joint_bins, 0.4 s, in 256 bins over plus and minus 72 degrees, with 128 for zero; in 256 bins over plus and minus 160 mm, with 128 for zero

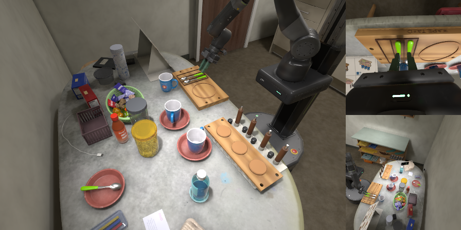R joints 45 45 98 63 27 75, 446 -297 74, 55 2 -84, -8 100 -2, 20. Torso joints 448. Base. Camera 980 571 748, -24 -64 -73, -92 40 -5

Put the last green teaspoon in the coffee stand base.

119 126 127 116 132 103 46 128 128 128 128
